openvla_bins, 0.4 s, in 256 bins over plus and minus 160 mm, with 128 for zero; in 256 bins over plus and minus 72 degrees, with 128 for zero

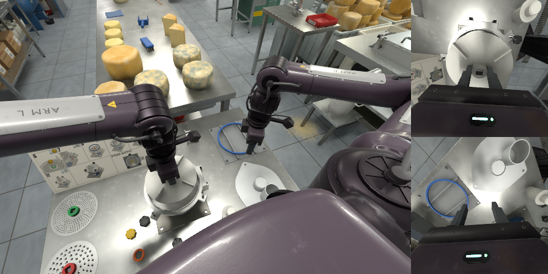R 163 27 653, 0 61 79, -21 78 -60, 56. L -106 115 539, 0 61 79, 36 74 -57, 35. Base. Camera 714, 0 -61 -79

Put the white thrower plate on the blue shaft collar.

128 128 128 128 128 128 130 128 135 137 128 128 128 0 128 128 128
